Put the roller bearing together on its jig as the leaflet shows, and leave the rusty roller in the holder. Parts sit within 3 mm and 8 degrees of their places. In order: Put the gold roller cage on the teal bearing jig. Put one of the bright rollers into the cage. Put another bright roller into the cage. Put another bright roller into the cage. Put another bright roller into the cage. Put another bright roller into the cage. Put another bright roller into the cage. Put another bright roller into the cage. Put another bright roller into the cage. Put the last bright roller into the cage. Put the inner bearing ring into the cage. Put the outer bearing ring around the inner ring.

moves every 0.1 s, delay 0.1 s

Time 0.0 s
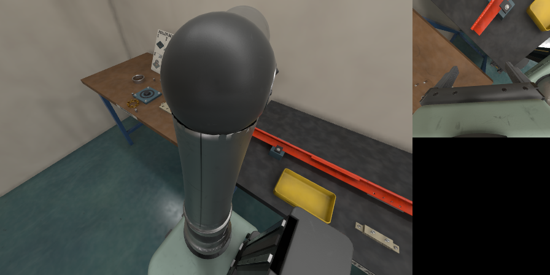C550 R539598371513599511518509402110e504516282 E447550

hold
B505500500
B516500500
B531500500
B544500499
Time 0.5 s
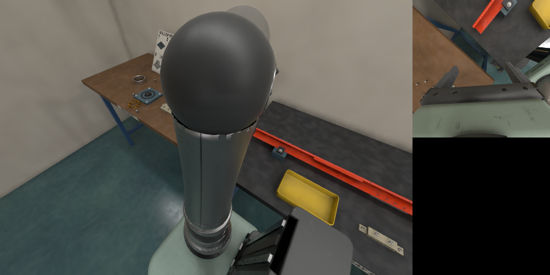C550 R538598371513599511518509402110e504516282 E447550

B552500499
B554500500
B551500500
B543500500
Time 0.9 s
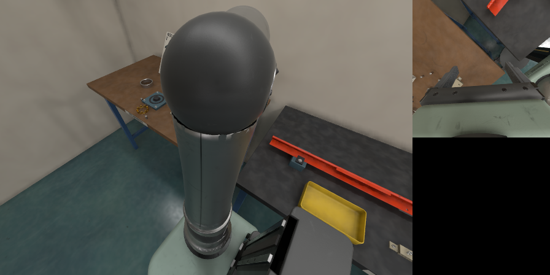C550 R539598371513599511518509402110e505516281 E447550

B531500499
B514500499
B501500496
B498500486
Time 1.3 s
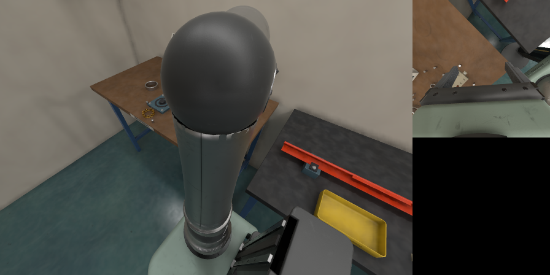C550 R539598371513599511518509402110e504516282 E447550

B499500471
B500500457
B500500446
B501500438
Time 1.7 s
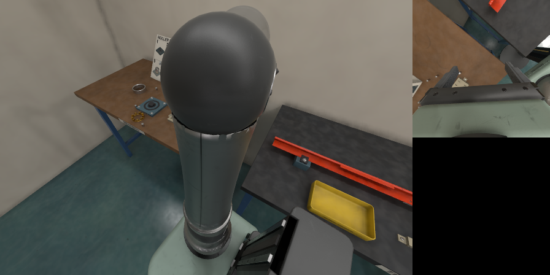C550 R539598371513599511518509402110e504516282 E447550

B501500433
B500500430
B500500430
B500500433
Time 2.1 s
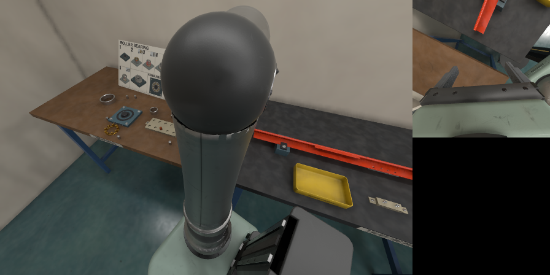C550 R539598371513599511518509402110e504516282 E447550

B500500440
B500500450
B500500461
B500500475
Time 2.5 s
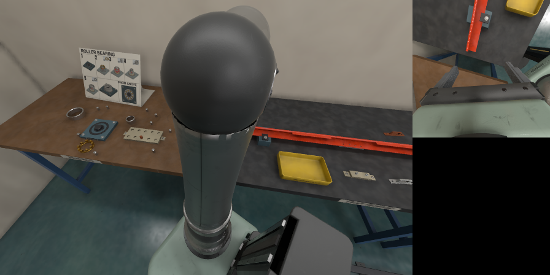C550 R539598371513599511518509402110e504516282 E447550

B500500489
hold
hold
B500500500 E505499
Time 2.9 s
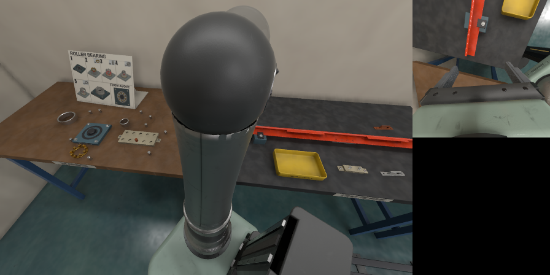C550 R539598371513599511518509402110e504516282 E447550

E526494
E557487
E590480
E612475
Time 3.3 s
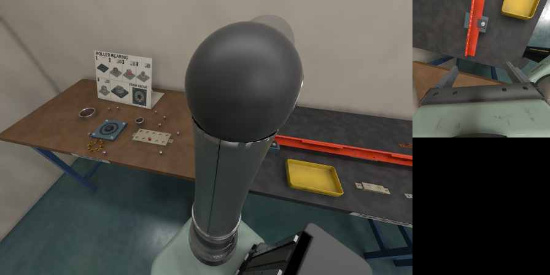C547 R567599360515599508498509400110e515517279 E459547

E618473
E607475
E579482
hold
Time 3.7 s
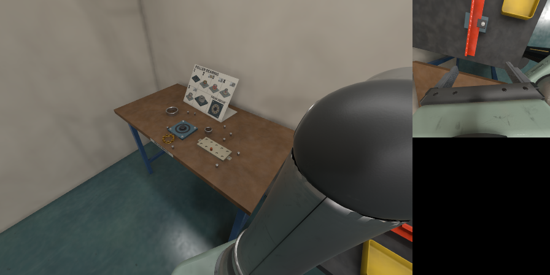C542 R616602319517599501456509410110e535519268 E484541

hold
hold
hold
hold
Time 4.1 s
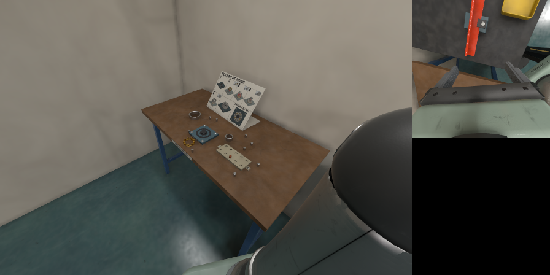C540 R625602306517599499447509416110e539520264 E490540

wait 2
R493501505500497499500
R485501511501494498500
R474501518502490496500
R465502525502486494500
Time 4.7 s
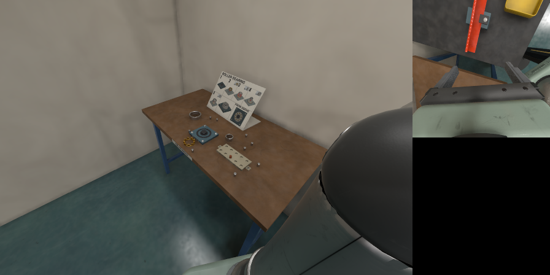C540 R619603311520598503455512411110e533519262 E490540

R459503529502484494500
R458503529502484494500
R458502529502484494500
R457502530502484494500
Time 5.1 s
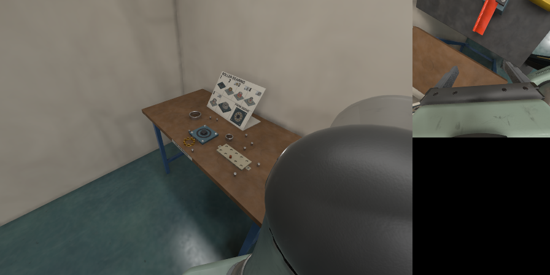C540 R600604324529595512480518404110e521520257 E490540

R458503531502484494500e480504491
R458503530502483494500
R458503530502483494500
R458502530502484494500
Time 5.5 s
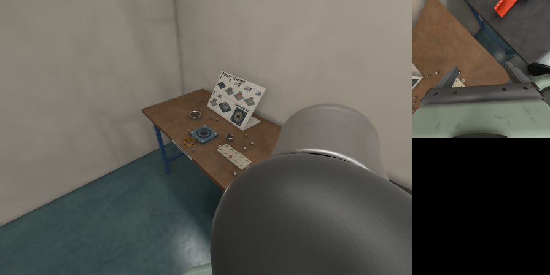C540 R581605337534591522507521402110e514522253 E490540

R457502531502484494500
R457502530503483494500
R458503530503483494500e496500500
R457503530502484494500e497500504
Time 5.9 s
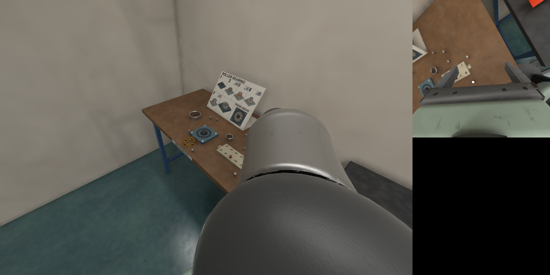C540 R562606351536587534534522409110e512522252 E490540

R457503531502484494500e501499506
R457502531502483494500
R457502530502483494500
R456503530503484494500
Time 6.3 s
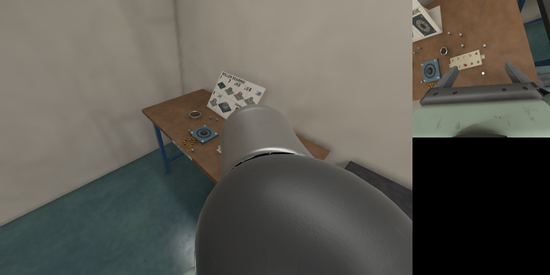C540 R542607364534582545558519421110e514522256 E490540

R456502531503484494500e506498518
R457502530502483494500e506499521
R460502527502485495500e500501519
R464502524502487496500e484504515
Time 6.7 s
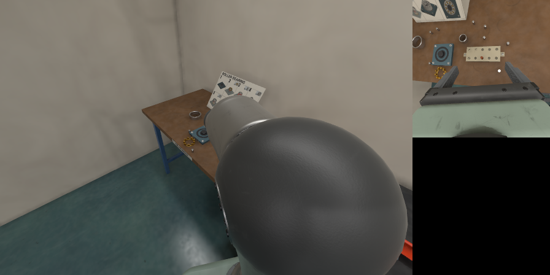C540 R525608376530578555575516436110e516521262 E490540

R464502525502486495500e474507514
R459503527502484494500
R456503529502484494500
R455502530502484494500
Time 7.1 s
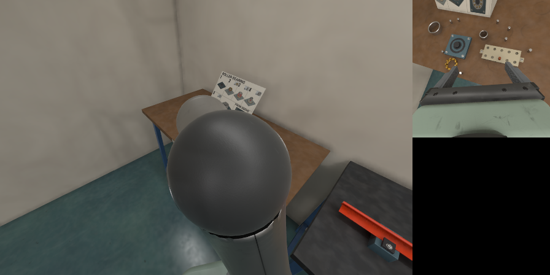C540 R508609388523574563589510455110e506524270 E490540

R456502530502483494500
R457502529502483494500
R462502524502486495500
R473501517502490497500
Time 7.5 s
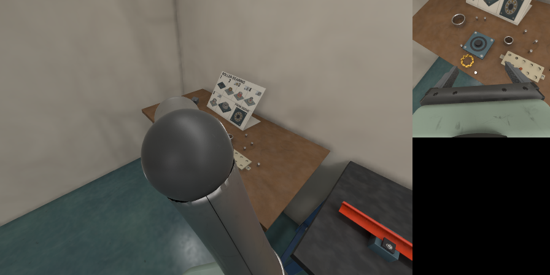C540 R488610401514571569598502478110e497529279 E490540

R485500510502494498500
R493500504501497499500
hold
hold
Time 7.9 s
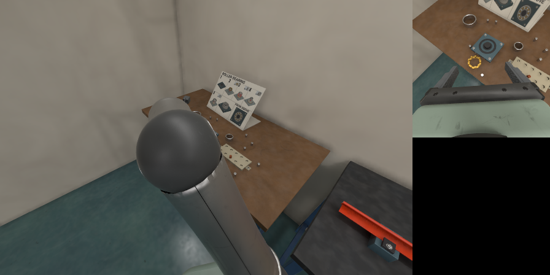C540 R482611404510569571599500486110e494531282 E490540

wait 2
R500499500
R500497500
R499493499501500500500
R498489499502499501500
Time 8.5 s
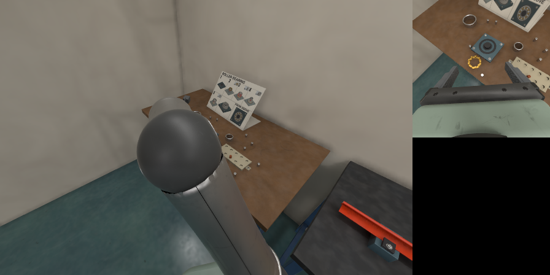C540 R482610404510569571599500486110e494531282 E490540

R496484498503499501500
R496479497503499501500
R495475496504499501500
R496471496505499502500e512492487
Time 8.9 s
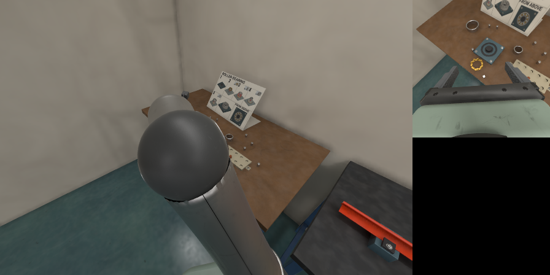C540 R481603403508567574599502487110e496529279 E490540

R496468495505499502500e516491487
R497465495505500503500e517491486
R498464494506500503500
R500463493506499504500
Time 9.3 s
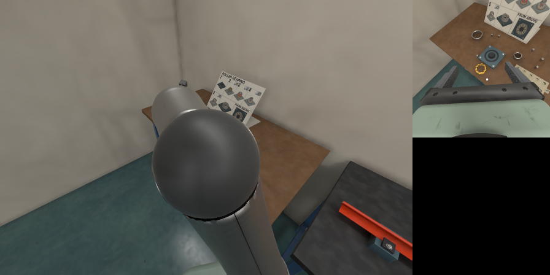C540 R479589401505561579599506489110e503526273 E490540

R502464494505499505500
R504465495505500505500
R506467496505500505500
R509471497504500506500
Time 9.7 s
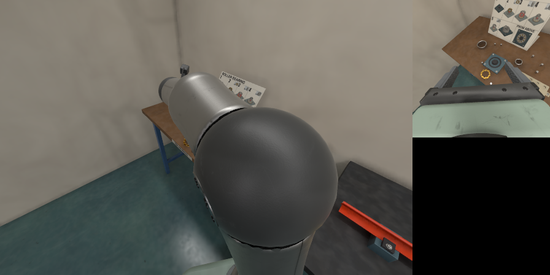C540 R480571398500553585598515491110e517521266 E490540

R511476500504501506500
R511481503503501506500
R511487506501501506500e532499510
R512493509501501505500e530501515
